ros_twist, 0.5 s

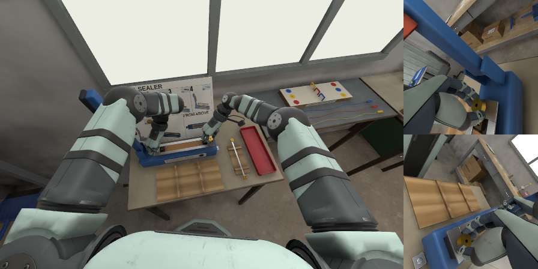R 522 -8 110, -1 1 -100, -62 78 1, 17, tips 12 24 104, 20 53 105, 4 55 105, -8 36 47. L 457 235 108, -1 1 -100, 92 -40 -1, 17, tips 12 -24 104, 21 -54 106, 5 -53 105, -8 -36 47. Base. Head 4 57. Camera 126 5 757, 54 4 -84, 7 -100 0

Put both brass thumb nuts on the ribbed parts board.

right_twist: {linear: {x: 0.000, y: 0.000, z: 0.020}, angular: {x: 0.00, y: 0.00, z: 0.00}}
right_gripper: {position: 0.003}
right_thumb: {thumb_x: -0.004, thumb_y: -0.011, thumb_z: 0.004}
right_index: {index_x: 0.001, index_y: 0.004, index_z: 0.000}
right_middle: {middle_x: 0.001, middle_y: 0.002, middle_z: 0.001}
right_ring: {ring_x: 0.000, ring_y: 0.002, ring_z: -0.002}
left_twist: {linear: {x: 0.000, y: 0.000, z: 0.000}, angular: {x: 0.00, y: 0.00, z: 0.00}}
left_gripper: {position: 0.002}
left_thumb: {thumb_x: 0.000, thumb_y: 0.000, thumb_z: 0.000}
left_index: {index_x: 0.000, index_y: 0.000, index_z: 0.000}
left_middle: {middle_x: 0.000, middle_y: 0.000, middle_z: 0.000}
left_ring: {ring_x: 0.000, ring_y: 0.000, ring_z: 0.000}
cmd_vel: {linear: {x: 0.000, y: 0.000}, angular: {z: 0.000}}
head: {pan: 0.00, tilt: 0.00}
